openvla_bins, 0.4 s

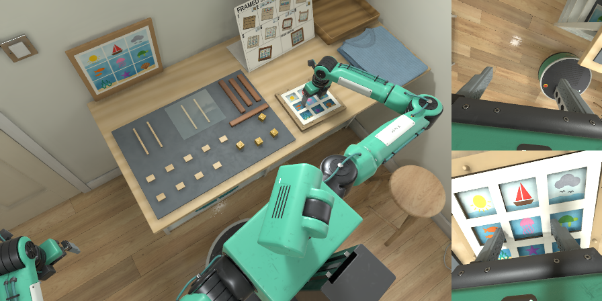R 385 -231 1398, -3 44 90, 87 -43 24, 77. L -466 315 854, -3 42 91, 74 -60 30, 110. Base. Camera 1188, 3 -42 -91

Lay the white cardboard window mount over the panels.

129 127 131 129 129 128 173 128 128 128 128 128 128 255 128 128 128
